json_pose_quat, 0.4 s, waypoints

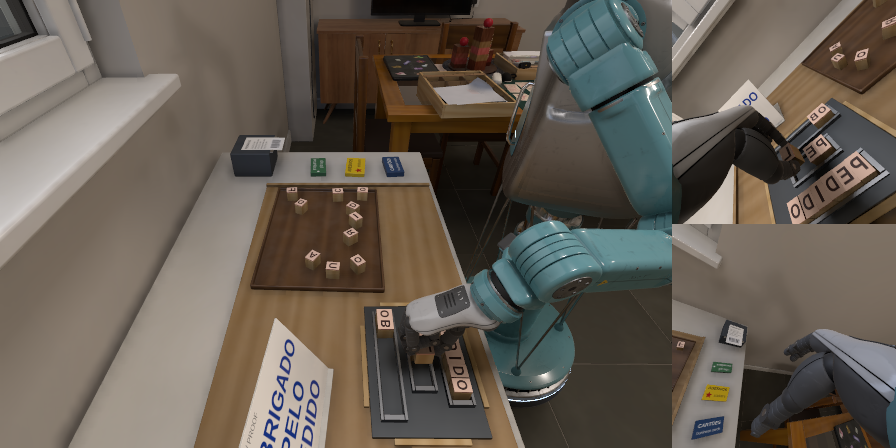R 477 74 448, 0 0 -100, 100 0 0, 96, tips 15 -12 123, 21 106 124, 4 106 125. L 130 608 79, 0 1 -100, -85 -53 0, 11, tips 15 -30 124, 16 -66 125, 7 -45 62. Base. Camera 83 921 555, 42 -65 -64, -84 -54 -1
{"right": {"position": [0.477, 0.074, 0.448], "rotation": [0.002, -0.708, -0.707, -0.002], "gripper": 0.096, "thumb": [0.015, -0.012, 0.123], "index": [0.021, 0.106, 0.124], "middle": [0.004, 0.106, 0.125]}, "left": {"position": [0.130, 0.608, 0.079], "rotation": [0.002, -0.874, 0.486, 0.002], "gripper": 0.011, "thumb": [0.015, -0.030, 0.124], "index": [0.016, -0.066, 0.125], "middle": [0.007, -0.045, 0.062]}, "base": [0.000, 0.000, 0.000]}

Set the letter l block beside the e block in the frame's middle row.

{"left": {"position": [0.129, 0.605, 0.073], "rotation": [0.005, -0.872, 0.490, -0.006], "gripper": 0.000, "thumb": [0.016, -0.038, 0.122], "index": [0.017, -0.058, 0.123]}}
